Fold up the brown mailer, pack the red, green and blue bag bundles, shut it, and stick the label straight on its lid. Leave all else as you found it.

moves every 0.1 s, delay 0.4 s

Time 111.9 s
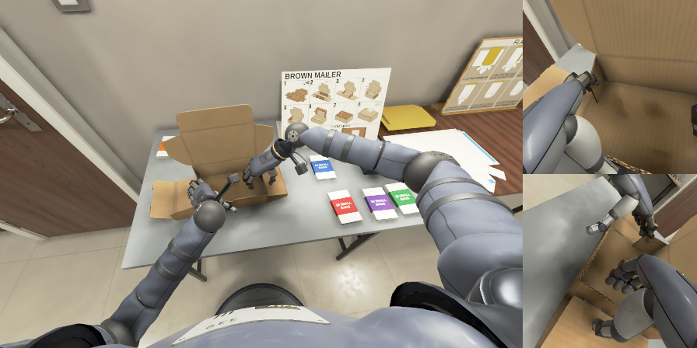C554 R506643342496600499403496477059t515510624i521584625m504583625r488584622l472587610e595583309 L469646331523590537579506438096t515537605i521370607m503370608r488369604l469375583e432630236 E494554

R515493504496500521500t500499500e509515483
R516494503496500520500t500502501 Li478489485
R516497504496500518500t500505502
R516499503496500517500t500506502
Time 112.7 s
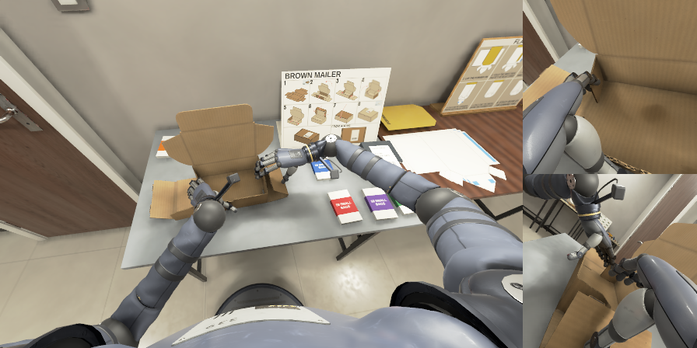C554 R514636343441580487422440483096t515487623i521599625m504599625r488599622l473598606e604596295 L469646331522590537579506438096t515537605i521369607m503370608r488369604l469375583e431630236 E494554

R510505502499500502500
R508505502
R506504501 Lt501501499i478491486
Rt500499499
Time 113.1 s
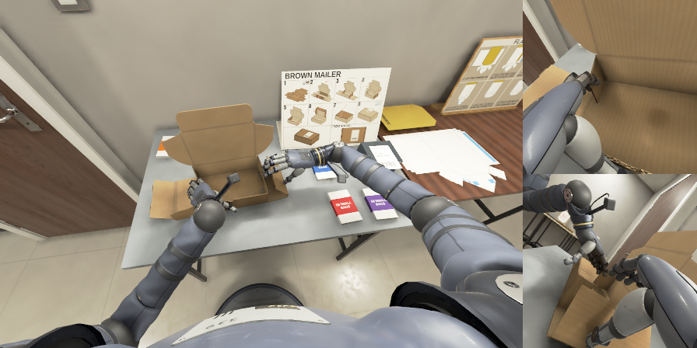C554 R519637344431570485431429485090t515494625i521599625m504599625r488599622l473598606e603600292 L469646331523590537579506438096t515537605i521370607m503370608r488369604l469375583e431630236 E494554

hold
hold
hold
R494500500499499503500
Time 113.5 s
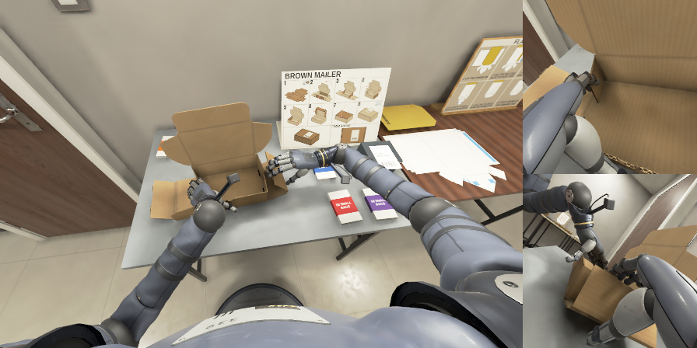C554 R522639345430570485432428485089t515496625i521599625m504599625r488599622l473598605e602601292 L469646331523590537579506438096t515537605i521369606m503370608r488369604l469375583e431630236 E494554

R488500500499499506500 Li479492487
R483501498e489504504
R483501497e494501503 Lt500500499
R482499496500499499500
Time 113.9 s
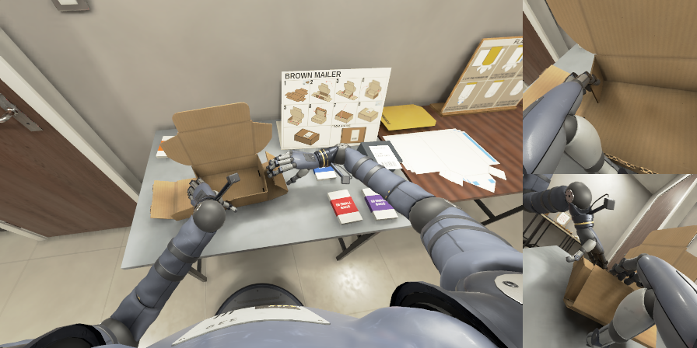C554 R522639345430569484432428485090t515495624i521599625m504599625r488599622l473598605e602601292 L469646331523590537579506438096t515537605i521369606m503370608r488369604l469375583e431630236 E494554

R483498496500499498500 Lm518520506
R483496496501500496500
R483495496502501494500
R483494496502501491500
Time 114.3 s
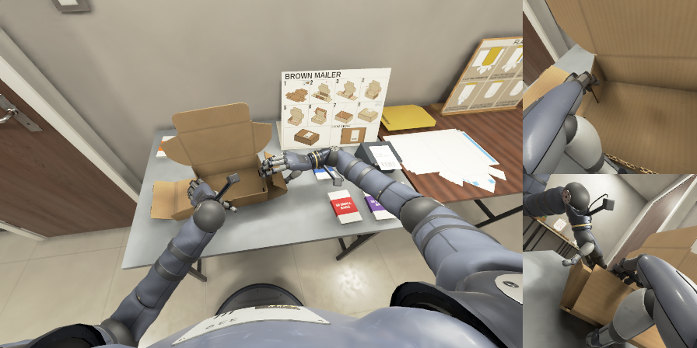C554 R515639344427566483436425485090t515495624i521599625m504599625r488599622l473598605e598603293 L469646331523590537579506438096t515537605i521370607m503370608r488369604l469375583e431630236 E494554

R483494496502500489500 Lt501501499
R484495497503500487500 Li480492488m519519507
R485497497504500485500t499500501 Lm519519506
R487498497504500484500e502481515
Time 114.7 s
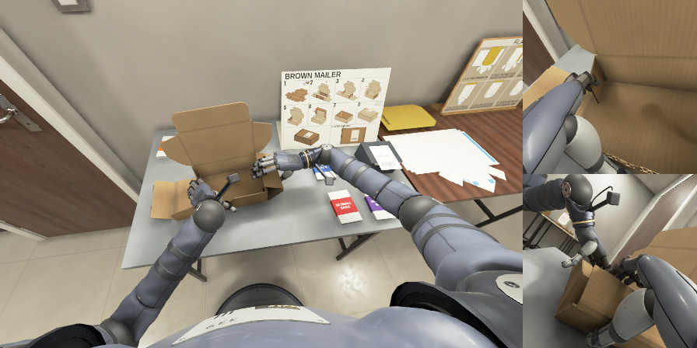C554 R508638342432571484431430484090t515494624i521599625m504599625r488599622l473598605e598602293 L469646331523590537578506438096t514537605i521370607m503370608r488369604l469375583e431630236 E494554

R489500497503500485500t500503501e500481515
R494501498502500491500t500504501
R498500499t500504501
Rt500505501 Li481492488
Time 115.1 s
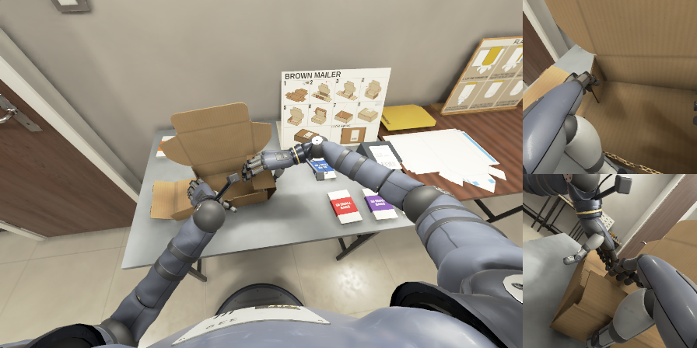C554 R502637341447584488418446481093t515491624i521599625m504599625r488599622l473598605e599597297 L469646331523590537579505438096t515537605i520370607m503370608r488369604l469375583e431630236 E494554

R500499500500500500500t501505501
Lm519518505
hold
Rt501501500i500495500m500495500r500496500l500496502 Li481492489
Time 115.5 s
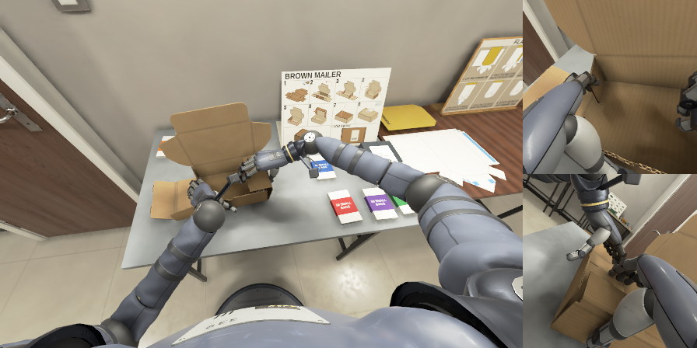C554 R501637341457590490412456480092t514492624i521599625m504599625r488599622l473598605e599592301 L469646331523590537579505438096t515537605i520370607m503370608r488369604l469375583e431630236 E494554

R500502500500500502500t501500500i500487500m500487500r500489500l500489504
R501503500499500504500i500488500m500487500r500489500l500489503 Li482492489
R502503500498500506500t500501500i500488500m500488500r500489500l500490502
R502503500499500507500t500506501i500500501m500501500r500495500l500498500 Lm519517505
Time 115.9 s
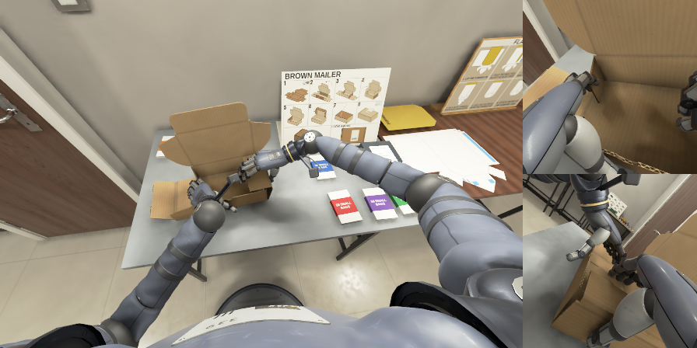C554 R501637341457590490412456480091t515494624i521599625m504599625r488599622l473598605e599592301 L469646331523590537579505438096t515537605i520370606m503370608r488369604l469375583e431630236 E494554

R502502500499500506500t500520503i500496500m500501500
R503502500499500505500t501535502i500490500m500497500
R503502501499500504500t502544498i499482498m500491499 Li482492490
R502502500499500503500i499482498
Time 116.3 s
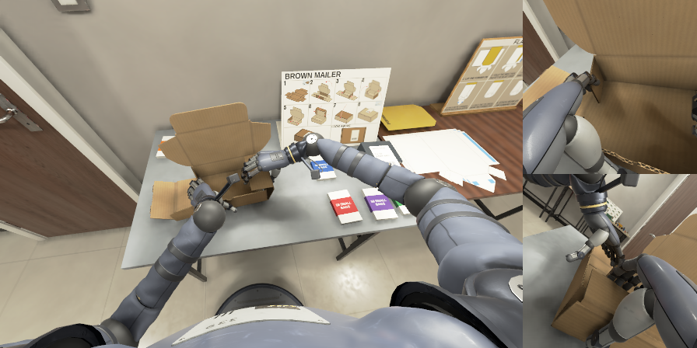C554 R501638341452587489415451480078t515492624i521584625m504584625r488586622l473585609e599594300 L469646331523590537579505438096t515537605i520370607m503370608r488369604l469375583e431630236 E494554

R501501500t502536494i499477496m500493499r500496500l500496500 Li483494491
R501501500t503535494i500475496m500495499r500495500l500496501 Li484495491
R501501501500500499500l500495501
R501501500501500497500t503536494i499478497m500498500l500495501 Li484495491
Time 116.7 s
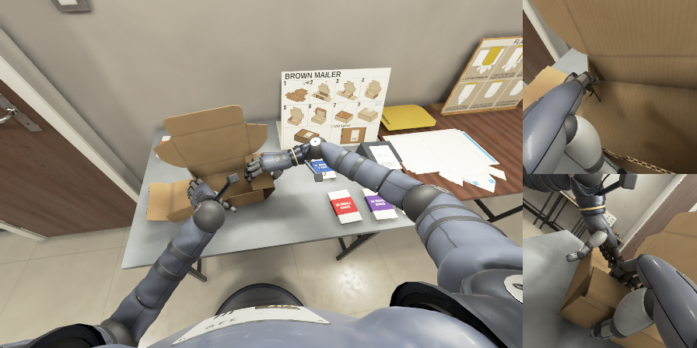C554 R503639341447584488419445481062t514506626i521584626m504581624r488585622l473587609e599597298 L468646331522590537579506439096t515537605i520368606m503370608r488369604l469375583e431630236 E494554

R501502500501500494500l500496501 Li484495492
R500502500502500491500 Li485495492
R499503500503500486500 Lt500500501m519516505
R498503500504500483500e499480515
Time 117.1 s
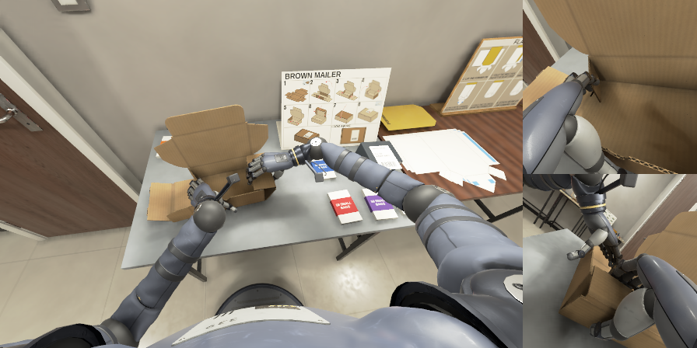C554 R503640341448585488418447481057t515507626i521581625m504575624r488581622l472586609e599597297 L469646331523590537579505439096t515537605i520369606m503370608r488369604l469375583e431630236 E494554

R497503499504500481500t501531495 Lt500499501
R496503499504500480500t500524497i500486499m500501500 Lt500499501m519515504
R496505498504500478500t499514499i501490500m500503501l500497501 Li486494492
R497506499504500478500t498503501i501495501m500505501 Lm519515504
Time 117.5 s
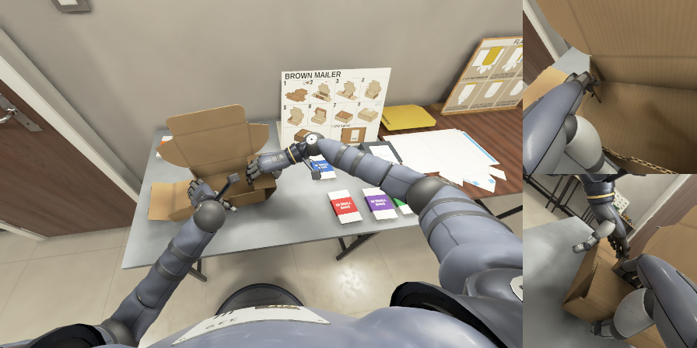C554 R504641341463592492410462479052t516511625i520580625m504575624r488580622l472586609e599593300 L469646331523590537579505439096t515537605i520370607m503371609r488369604l469375583e431630236 E494554

R498505499502500485500t497498501i501498501m500506501l500495501e488484514 Li486494493
Rt497498501i500499501l500495501 Lt501500500m519514504
Rt498508500i500492500m500501500l500493502
R499502500t500524499i500485499m500496499l500493502 Li486495493
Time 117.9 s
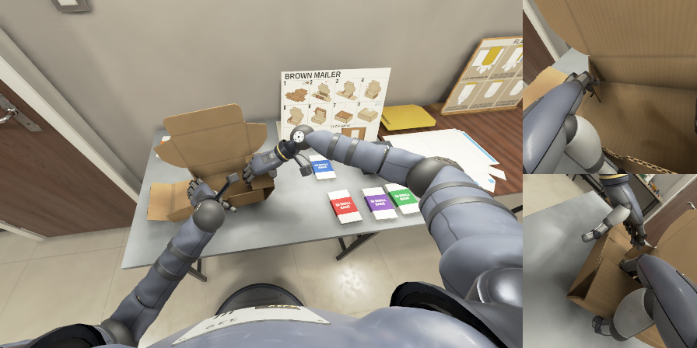C554 R504642341488599499403488477049t516514624i521580625m504577624r488580622l472591608e597584307 L468646331523590537579505439096t514536606i520370606m504371609r488369604l469375583e431630236 E494554

Rt501536495i499479497m500493498 Li487495493
R499502500500501497500t500526498i499486499m500496499l500495501 Li487495494
R500502500t499505501i500498501m500502501l500498500 Li487496494m519514504
Rt499491501i500505501m500506501r500501500l500501500
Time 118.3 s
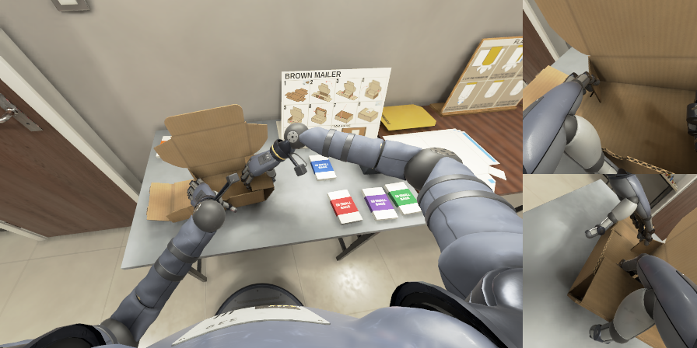C554 R504643341495600500403496477062t515505625i521581625m504581625r488580622l473589608e595581310 L469646331523590537579505439096t515536606i520369606m504370609r488369604l469375583e431630236 E494554

R499502499499500497500t499491501i500504501m500507501r500503500l500500501 Lt501500500
R498501499499500500500t500495500i500503500m500506500r500504500l499505499 Lm519513503
R498498499498500505500t500497500i500504500m500506500r500505500l500501500 Li487496494
R499496500497500510500t500491500i500514500m500515501r500515500l500506498
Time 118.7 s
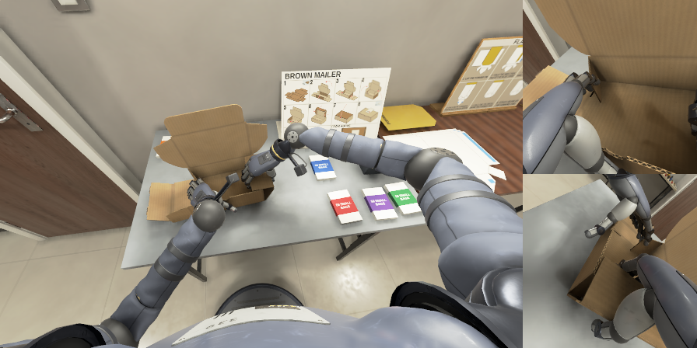C554 R504643341495600500403495477056t515509624i521581625m504578624r488580622l473589608e595581310 L469646331523590537579505439096t515536606i521369607m504370609r488369604l469375583e431630236 E494554

R501494500496500514500t500490499i500516500r500514500l501505498
R502493500496500517500t500492498i500510500m500510500r500511499l500505498
R503493501496500519500i500502500l500503499 Lm517512503
R504493501495500520500r500501500l499501500 Li485496494
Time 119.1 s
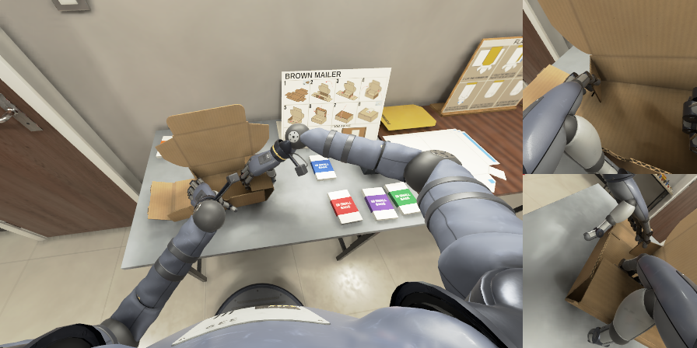C554 R503642341490600498403490477073t515498624i521586625m504586625r488585622l472594607e595582309 L469646331523590537579505439096t516536606i522370607m505370609r488369604l469375583e432630236 E494554

R506493501495500520500l499500500 Lt499500500
R506494502496500519500t499503501
R507495502496501517500t500505502e501514488 Lm516511503
R506496501496500515500t500507502 Li484496495
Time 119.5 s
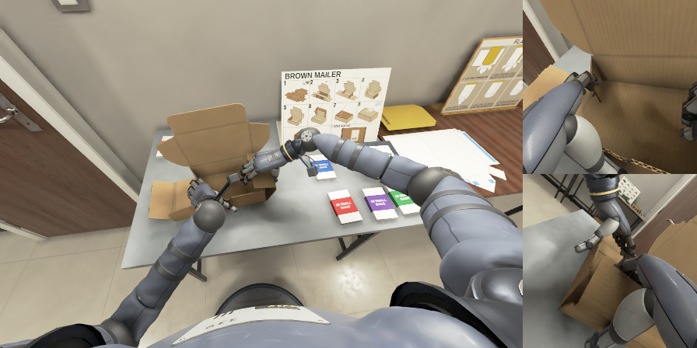C554 R503639341466594492409465478096t516488622i521599625m504598625r488599621l473599605e599589304 L469646331523590537579505439096t516536606i522370607m505371609r488369604l469375583e431630236 E494554

R504498501498500510500l500499500 Lm516510503
hold
hold
Rl501498501 Li483497494m515510502
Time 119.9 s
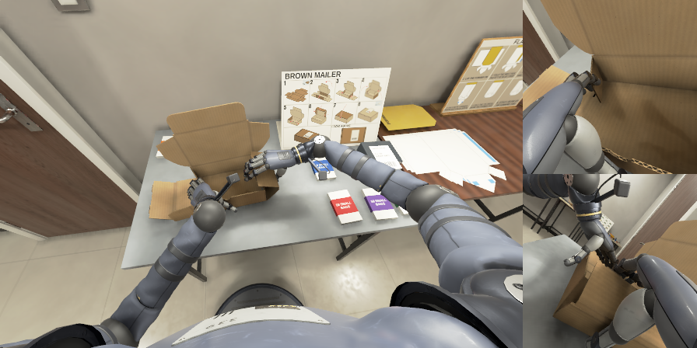C554 R505636341442580486422440482093t515491623i521599626m504598625r488599622l472599605e600596297 L469646331523590537579505438096t515536606i522370607m505371609r488369604l469375583e431630236 E494554

R501500500500500501500t500503501i500496500m500496500r500496500l500488504 Lm515509502
R507501500498501507500t500501501i500489500m500488500r500489500l500487504
R515502500496502514500t500501500i500489500m500488500r500489500
R521503502496501518500t500499500i500489500m500488500r500489500
R523503504496501517500t500507501i500500501m500501500r500498500l500502500e489518489 Lm515508502
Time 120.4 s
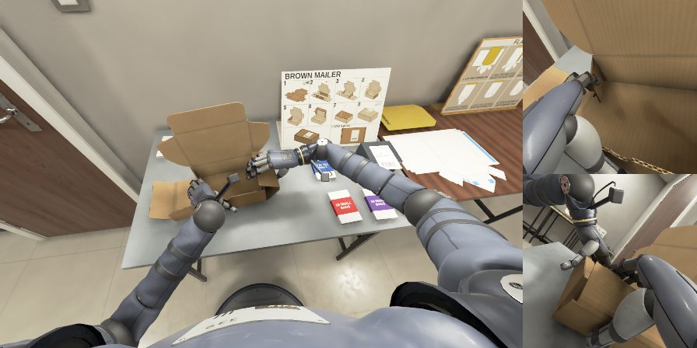C554 R505636342437576485426435482089t515495624i521599626m504598625r488599622l472598605e599599296 L469646331523590537579505438096t515536606i522370607m505371609r488369604l469375583e431630236 E494554

R521502504497500512500t500523502i500494501m500499500e490514491 Lm514508502
R518500503t501539499i500487499m500497499e495508494 Li482497494
R515496503t502537498i499479498m500493499l501498501 Lt501500499
R513494503500500498500t502532495i499476497m500492499r500498500l501493502 Li482498495m514508503
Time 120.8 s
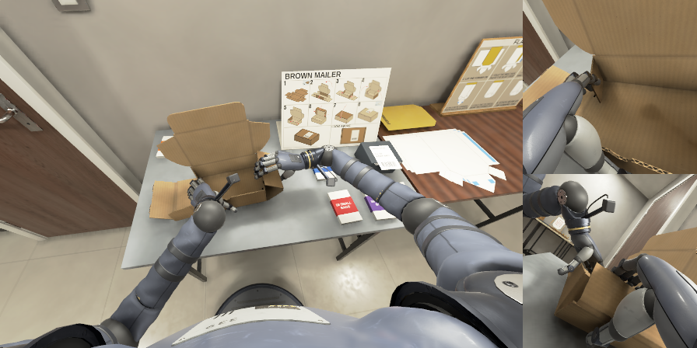C554 R511636342425564484438423486076t515495625i521587626m504586625r488587622l472586609e598603292 L469646331523590537579505438096t515536606i522370607m505371608r488369604l469375583e431630236 E494554

R511494503501500497500t502529493i500474497m500491499r500493500 Lm513508503
R508494502
R505496501500500498500t501522496i500480499m500497500 Lm512508503
R504499501500500497500t500513499i500485500m500503501r500501500l501498500 Lt500499501
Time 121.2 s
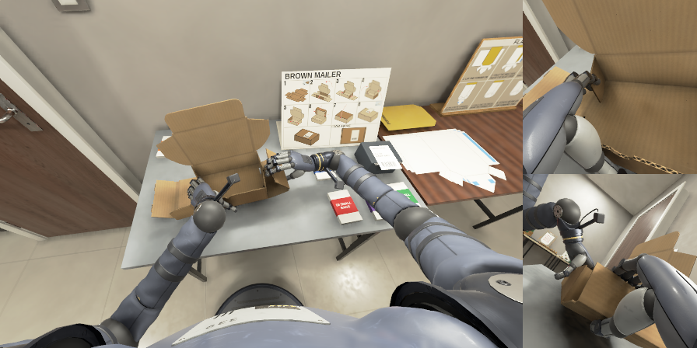C554 R518635344418555482447416489058t515513626i521588625m504582625r488587622l472590608e596607289 L469645331523590538578506438096t515537606i522369606m506370608r488369604l469375583e431630236 E494554

Rt499503500i500490500m500506501r500500499l501499500 Li481499496
Rt499498501i500493501m500507501r500501500 Lm512509504
Rt498495500i500494500m500504500r500499500 Lt499500501m512510504
Rt499495500i500496500m500502500 Lm511510504
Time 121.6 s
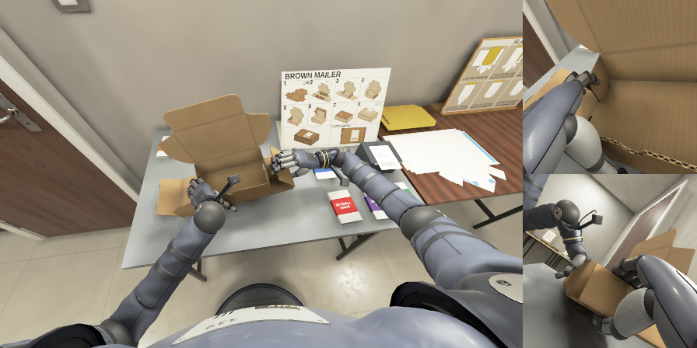C554 R521634344420557483444418488048t516518624i521585625m504575624r488581622l472588609e599606289 L469645331522590538578507438096t516537605i522369606m506369608r488369604l469375583e431630236 E494554

Rt499500500i500495500l500497501 Lt499500500i481499495
Rt500508500i500492500m500498500r500498500l500496501
Rt501517499i500486499m500496499r500497500
Rt501521499i500485499m500495499r500496500 Li480498495m511510503
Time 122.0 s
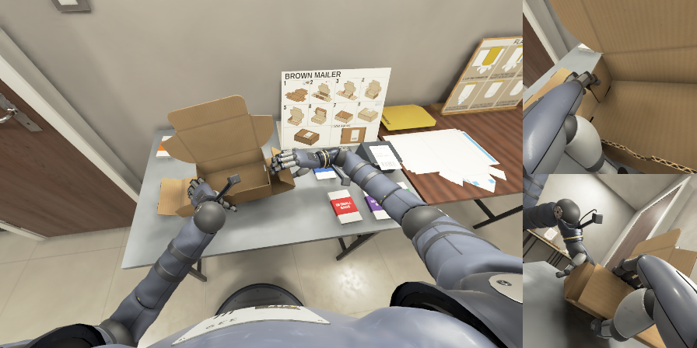C554 R522634344421558483443419488059t515510625i521586625m504582625r488582622l472588609e599606289 L469645331522590538578507438096t516536606i522370607m505368608r488369604l469375583e431630236 E494554

R499501500501500499500t500512500i500492500m500499500r500499500l500498500
R496505499501502498500t500500501i500500501m500502500r500502500l499500500 L499502499t501500500
R493509498501503495500t500496500i500503500m500505501r500504500l500502500 Lm511510503
R491510497501502493500t500496500i500503500m500506501r500505500l500502500 Lm512510503
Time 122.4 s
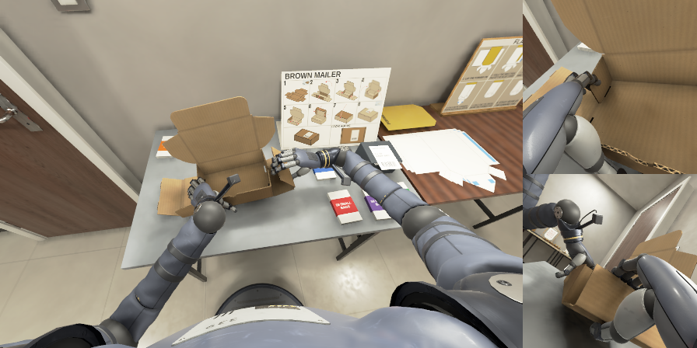C554 R522634344421559483443419488059t515508624i520583625m504580625r488580622l473586610e599605289 L469645331523590538578507438096t515536606i522371607m505369608r488369604l469375583e431630236 E494554

R490510498501501492500t500496500i500503500m500506501r500505500l501501500 Lm512510503
R490509498502500492500t500494500i500507500m500509500r500509500l500504498 Li482497494
R491507498502500493500t501486499i500515500m500516500r500518500l500510496
R493505499501500495500t501485498m500517500l500510496 Li483497493
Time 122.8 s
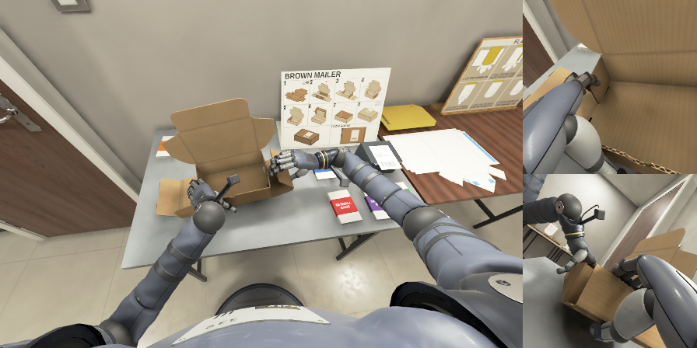C554 R520636344423562485439421488062t515506625i521585625m504581624r488580622l472588609e600606288 L469646331523590538578507438096t515536606i521371608m504370608r488369604l469375583e431630235 E494554

R495503499t500490499i500507500r500511499 Li483497493m514509503
R497500500500500499500t500498500i500503500r500506500l499507497 Li484496493
Rm500502500r500504500
R500498500
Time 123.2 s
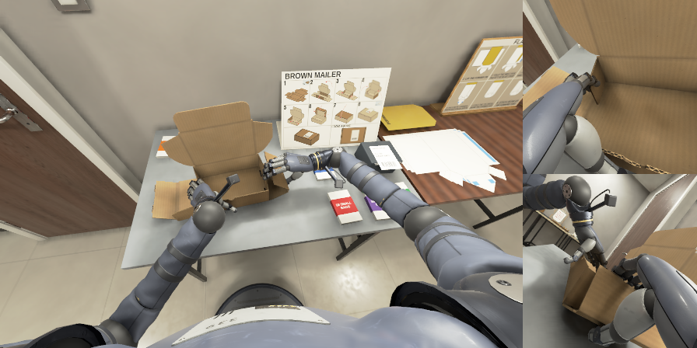C554 R517640343430570487431429487081t515497624i521594626m504592625r488592622l473592608e600605288 L469646331523590537578506438096t515536606i519371608m503370608r488369604l469375583e431630235 E494554

R501497500500500501500t500502501i500501500 Lm515509503
R503496500500500503500t500501501r500499500 Li485495493
R504496501499500504500t500505501i500499500m500499500r500494500l500496502
R505495501499500506500t500508502i500496501m500498500
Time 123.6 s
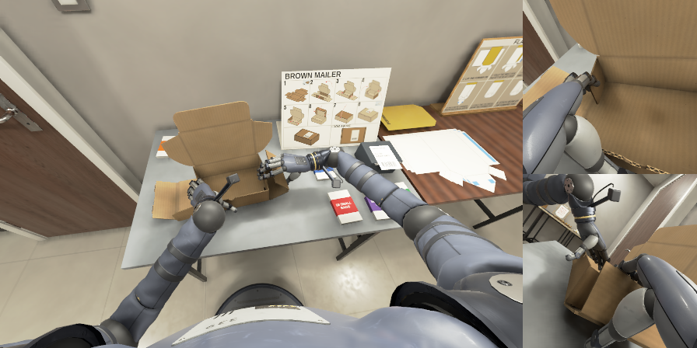C554 R515641343432572487429431487096t515488623i521603625m504604625r488605622l472602604e600605289 L469646331523590537578505438096t515536606i520371607m503370608r488369604l469375583e431630235 E494554

R505495500499500507500t500499500i500501500m500500499r500502500l500501500 Lm516509504
R505497500499500507500m500501500l500502499 Li486495493
R503499500498500506500l500503499
R501500500499500503500
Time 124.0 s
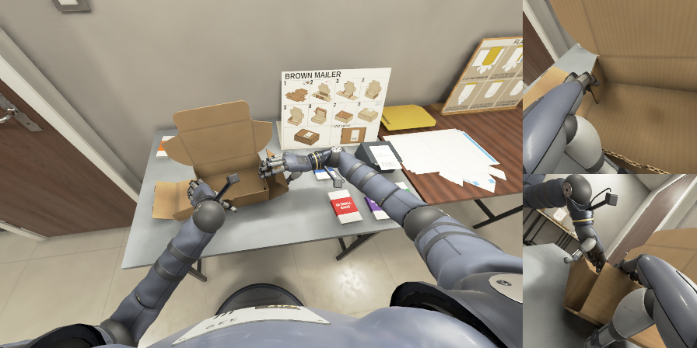C554 R516639343429570487432428487096t515490624i521603625m504604626r488603622l472602603e600605288 L469646331523590537579505438096t515536606i520371607m503370608r488369604l469375583e431630236 E494554

hold
R500499500 Lm516510504
Li486495494
Lt500501500
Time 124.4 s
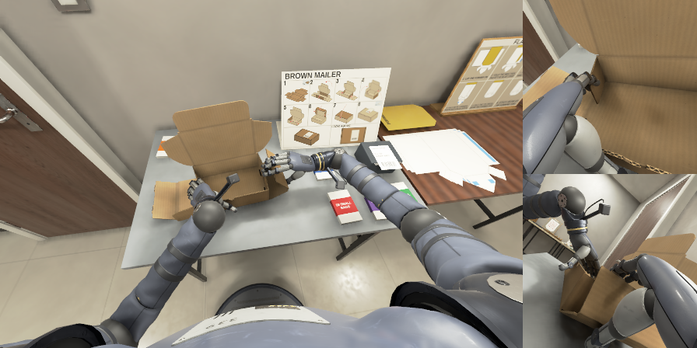C554 R518637343423562486439422489096t515490624i521604625m504604625r488605622l472603603e599607288 L469646331523590537579505438096t515536606i520370607m503369608r488369604l469375583e431630236 E494554

Li487495494m516510504
L500501500500500499500
L500502500499500497500t498500500
R500501499500497500500 L500502500498500496500t499500500i486496494m516511505
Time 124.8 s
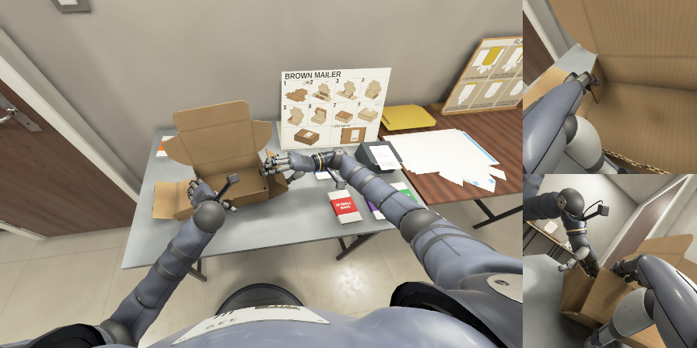C554 R518637344423562486439421489096t515490624i521604625m504604625r488605622l472602604e598607287 L469646331523590537579505438096t515536606i520370607m503369608r488369604l469375583e431630236 E494554

R499501499500494500500 L500503500498500497500
R496500499500495500500 L500505500498500497500t500500499
R493499499e499497504 L500505501498500497500t500499499i485497494
R491497498 Lm514513505
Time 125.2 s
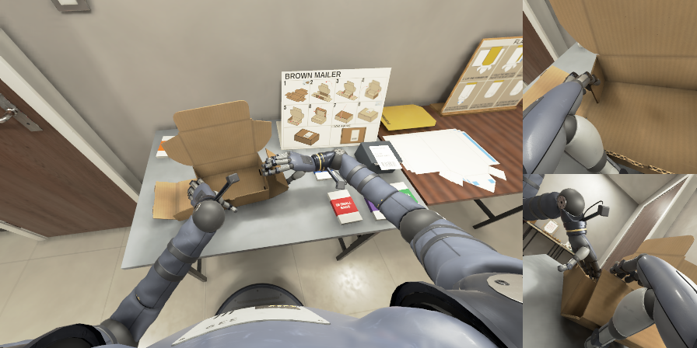C554 R518637344423562486439421489096t515490624i521604625m504604625r488605622l472602604e598607288 L469646331524590536579504438096t515537606i521369607m504369607r488369604l469375583e431630236 E494554

R489494498 Li484498495
R489493498 Lm514514505
R489493498t500502501
R491493498 Lt501501499m513514505
